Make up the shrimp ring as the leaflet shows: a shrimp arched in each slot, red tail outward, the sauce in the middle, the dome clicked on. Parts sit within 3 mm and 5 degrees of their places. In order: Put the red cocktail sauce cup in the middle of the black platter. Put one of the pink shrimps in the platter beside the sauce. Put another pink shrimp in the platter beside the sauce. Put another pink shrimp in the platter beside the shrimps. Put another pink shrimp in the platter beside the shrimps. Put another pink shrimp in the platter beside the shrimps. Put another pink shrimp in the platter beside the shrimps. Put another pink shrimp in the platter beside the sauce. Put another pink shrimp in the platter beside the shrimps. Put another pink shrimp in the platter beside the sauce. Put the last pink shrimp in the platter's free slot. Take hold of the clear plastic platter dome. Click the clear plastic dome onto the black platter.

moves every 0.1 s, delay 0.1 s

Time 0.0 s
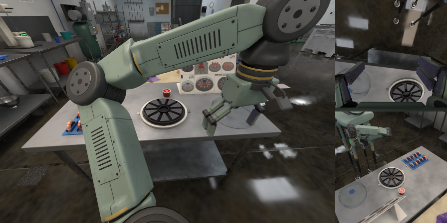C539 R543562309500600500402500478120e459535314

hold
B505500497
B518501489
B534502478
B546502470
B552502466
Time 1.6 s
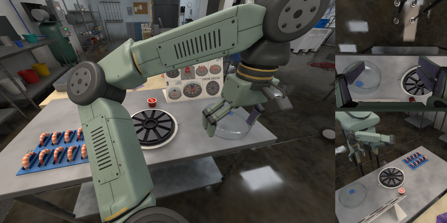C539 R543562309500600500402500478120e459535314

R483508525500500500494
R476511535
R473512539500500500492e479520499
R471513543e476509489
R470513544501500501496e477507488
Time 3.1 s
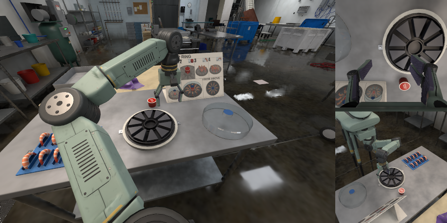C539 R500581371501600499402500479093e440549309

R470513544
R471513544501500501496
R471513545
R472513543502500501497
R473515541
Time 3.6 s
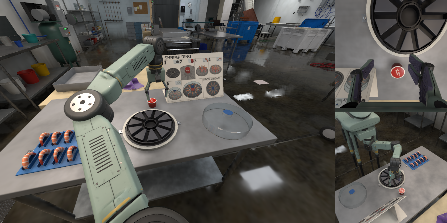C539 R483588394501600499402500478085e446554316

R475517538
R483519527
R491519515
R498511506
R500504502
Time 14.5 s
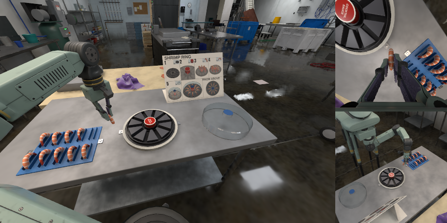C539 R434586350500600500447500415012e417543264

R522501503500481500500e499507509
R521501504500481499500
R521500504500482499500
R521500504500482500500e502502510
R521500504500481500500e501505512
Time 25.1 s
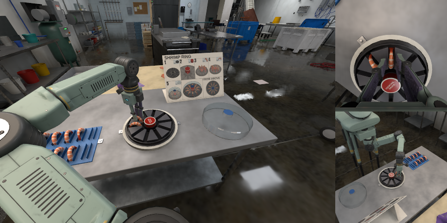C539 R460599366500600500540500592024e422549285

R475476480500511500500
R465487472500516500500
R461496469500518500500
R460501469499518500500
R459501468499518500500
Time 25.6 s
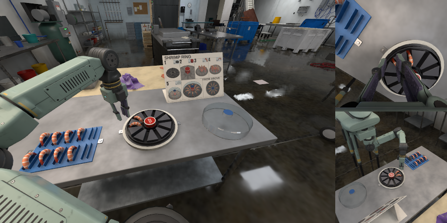C539 R445591353500600501561499579024e417547271

R461501468500519500500
R460501468500519501503e489515465
R460501468499518501500e494506465
R460501468499518500500e498499463
R461501468499518500500e499502465
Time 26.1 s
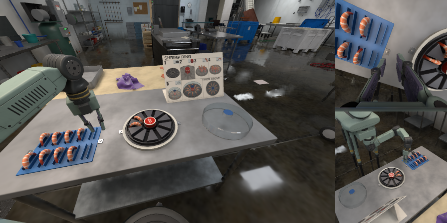C539 R423592336500600501585500553027e411553251

R461501468499518500500e501501468
R461503469499518500500e501504469
R466506473500516501500e502502473
R477513482500511501500e504497479
R488517491500506500500e503497488
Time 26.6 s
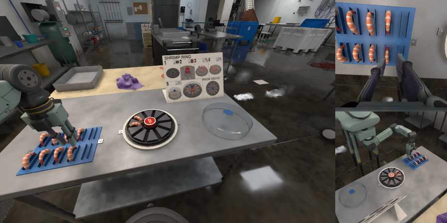C539 R403594320500600500597500525027e411555234

R497512497e500502496
R499504499
hold
hold
R501509501500500501497
R501517501500500501495
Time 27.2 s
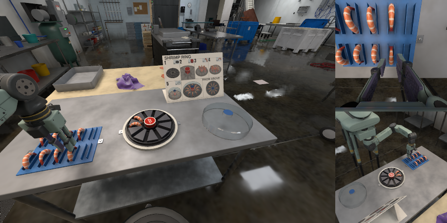C539 R402598318500600500598500521027e412555230

R500517500
R500510500500500500485
R500506500
R500504500
hold
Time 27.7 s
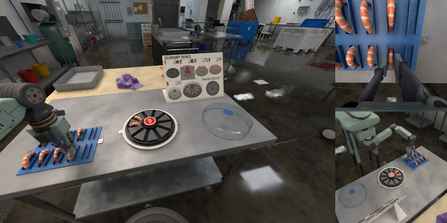C539 R402604319500600500598500521014e411557230

hold
R500488500
R500474500
R503460503
R508456507500499500500
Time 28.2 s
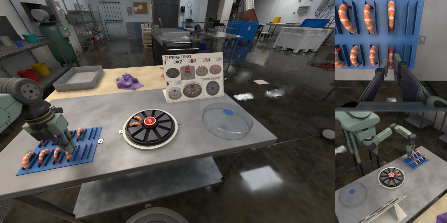C539 R402599318500600500598500521012e412555230

R520468517500497500500
R532485527499495500500
R539496533499495500500
R540500533500495500500
R540500533501495499500
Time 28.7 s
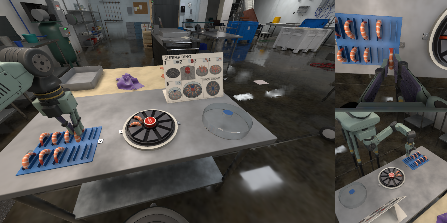C539 R414586329499600499596501527012e414545242

R540500533501495499500
R540501534501494500500
R539501533501494500500e505501539
R539500533500495500500e504509542
R539501534500495499500e509505543
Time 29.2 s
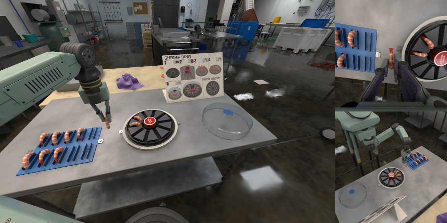C539 R436586347499600500593500537012e416542261

R539501533500495500500e514497539
R539500533501495500500
R539500533501495500500
R539502533501495500500
R534510528501495500500
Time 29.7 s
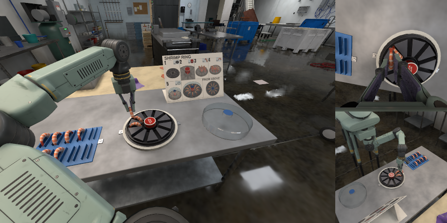C539 R457586365500600499589500546012e424542283

R526519521501496500500
R514523512
R504522504
R500513500
hold
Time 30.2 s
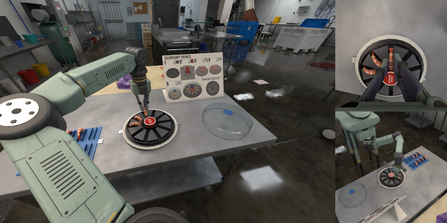C539 R468595375500600500586500550012e429545294

hold
hold
R500501500500498500500
R500504500500497500500
R500509500
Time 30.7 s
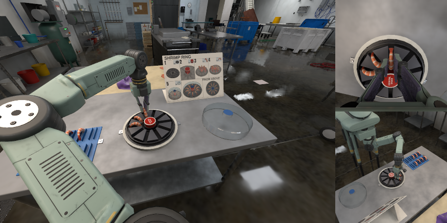C539 R468597375500600500585500552012e429545294

R500513500
R500514500
R500512500500500500512
R500507500
R500503500
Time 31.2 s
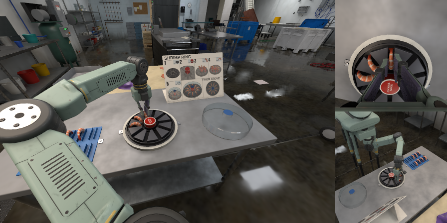C539 R468603375500600500585500553012e428548294

R500502500
hold
hold
hold
hold
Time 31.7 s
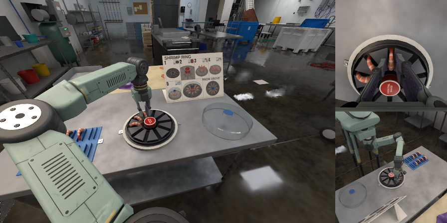C539 R468604375500600500585500553024e428548294

hold
R500486500
R497472499
R484469493500502500500
R469476487500503500500
R457487483500505500500
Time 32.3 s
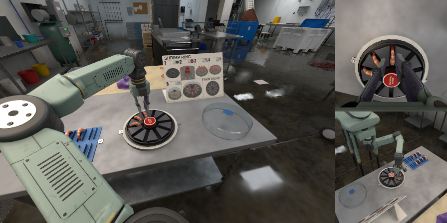C539 R465595374500600500586500552024e428544292

R452496481500506500500
R451501480499506500500
R449501479499506500500
R450501479500506500500
R450501480500505500500
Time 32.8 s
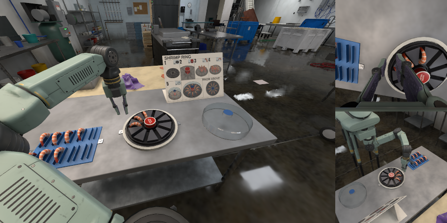C539 R441591363500600500590500543024e419546277

R450501480500505500500
R450501480500506501503
R450501480499506501500
R450500480499506500500
R450501480500506500500
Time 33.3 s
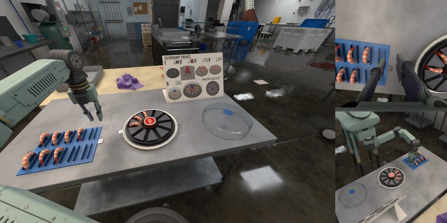C539 R414592352500600500594500533027e414549264

R450501479500505501500
R452503480500505501500
R457506483500505501500
R471513488500504501500
R486517494
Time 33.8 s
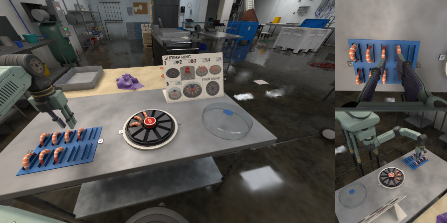C539 R388593342500600500597499523027e411553257

R496512499
hold
hold
hold
R501509500500500500497
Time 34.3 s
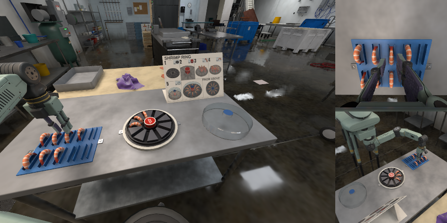C539 R384598340500600500598500521027e410555255

R501517500500500500495
R500517500
R500511500500500500483
R501506500
hold
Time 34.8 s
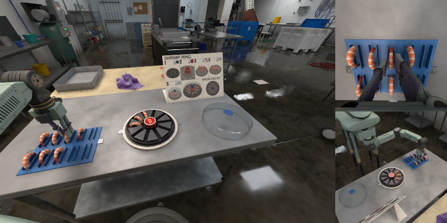C539 R384604340500600500598500521016e410558254

hold
R500487500
R501472501
R505459502
R511457504500501500500
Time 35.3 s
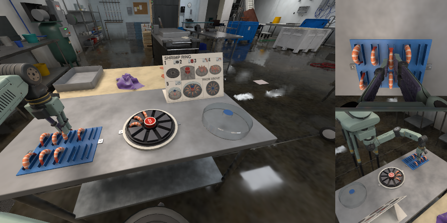C539 R385597340500600500598500521012e410555255

R526469510500503500500
R541487516499504500500
R549496520499505500500
R550499520500505499500
R550500519500505499500e503501515
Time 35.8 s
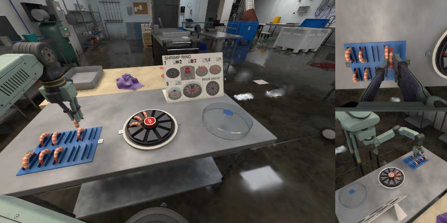C539 R403586347499600500599501515012e414548260

R550501519500505499500
R550501520500504499500
R549500519500504500500
R551500519500505500500
R550501519500505499500
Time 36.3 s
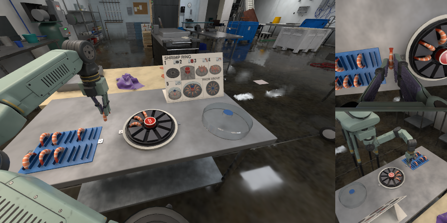C539 R430586358499600500600501506012e417547270

R549501519500505499500
R549500519501505500500
R550500519501505500500
R550500519500505499500
R548500519500504499500
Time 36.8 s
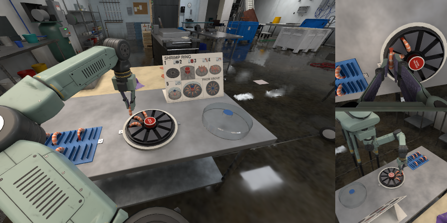C539 R457586368499600500600501497012e424545285

R548502519500504500500
R543510517501504500500
R535519513501504500500
R519523507
R506522503
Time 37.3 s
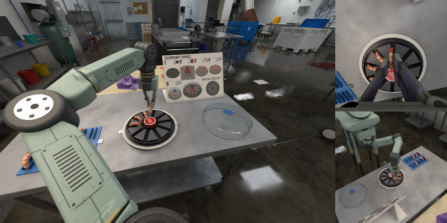C539 R479592377499600500599501490012e433545300

R500513500
hold
R500500500
hold
R500501500
R499507500
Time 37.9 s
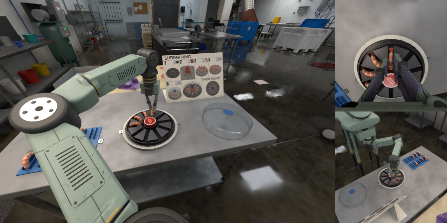C539 R479596377500600500599500490012e433548301

R499513500
R500516500
R500514499500500500512
R500509499
hold
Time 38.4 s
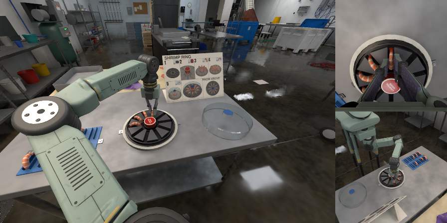C539 R479603377500600500599500490014e432550301

R500501500
hold
hold
hold
R500485500
R497472499
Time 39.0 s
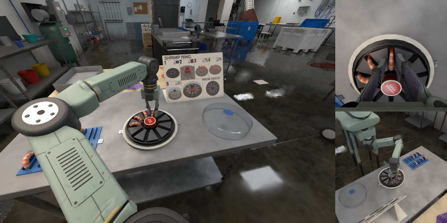C539 R479603377500600500599500490024e431551301

R484470494500499500500
R468477489500497500500
R457487485500496500500
R451495482500496500500
R449500481499496500500
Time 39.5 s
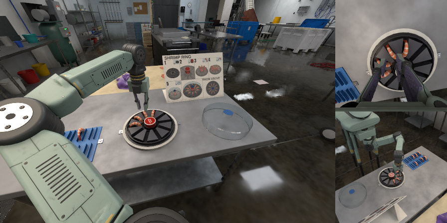C539 R465591372500600501600500494024e428546293

R450501482499496500500
R450501482500496500500
R449501481500496500500
R450501482500495500500
R450501482499495501503
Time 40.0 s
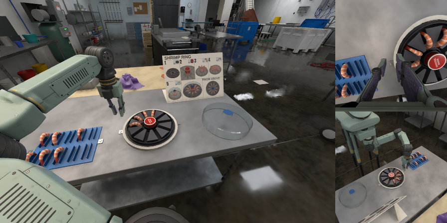C539 R437591362501600501600499502024e418548276

R449500482499496501500
R449500482500496500500
R449501481500496500500
R450501481500496501500
R451501482500495501500
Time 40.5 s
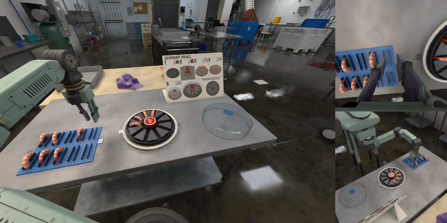C539 R410592351501600500600499510027e414550264

R449500482500495500500
R450500482500496500500
R450501482500496501500
R452503482500496501500
R456506484500496501500
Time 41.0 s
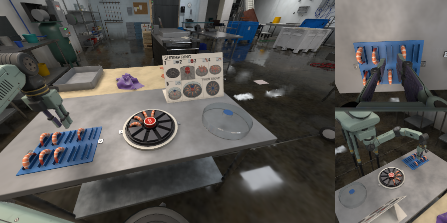C539 R383592342501600500598499518027e412552259

R470513489
R486517496500499501500
R495512499
hold
hold
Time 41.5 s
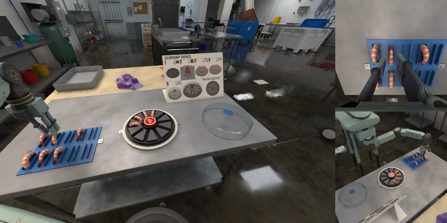C539 R372598337500600501598500521027e411556258

hold
R501510500500500500497
R501518500500500500495
R501517500
R501511501500500500484
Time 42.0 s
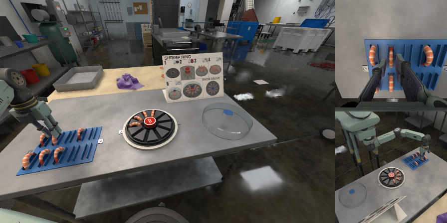C539 R372603337500600500598500521022e410558257

R500506500
R500503500
hold
hold
R500486500
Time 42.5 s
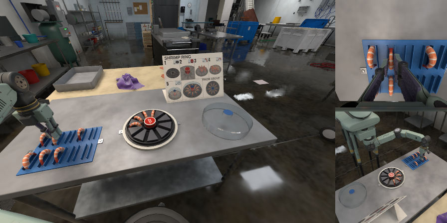C539 R372605337500600500598500521013e409559256

R501470501
R507456502500501500500
R516456504499504500500
R532469510500508500500
R546489514500511500500
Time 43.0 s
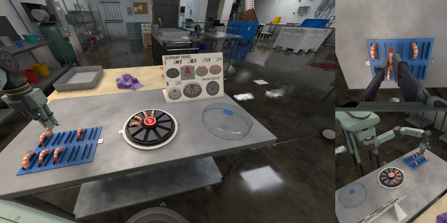C539 R377587339500600500598500517012e412551259

R553498516500512500500
R554500516499512500500
R555500516500512499500
R555501516500513499500
R555501516500513499500
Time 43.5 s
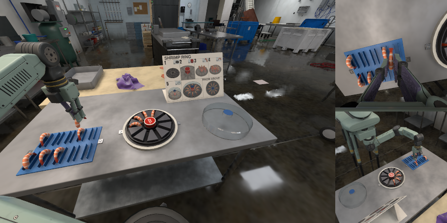C539 R405586347499600500600501495012e414548260

R554501516500512499500
R555501517500513499500e504503521
R556500517500513499500e506501524
R555500516500513499500
R554500515500512500500
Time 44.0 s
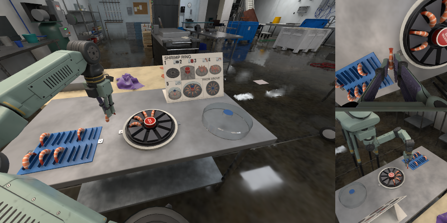C539 R435586356500600500596500471012e416548270

R553501516500512500500
R553501516500512499500
R553501516500512499500
R554500516500513500500
R554500516500513500500
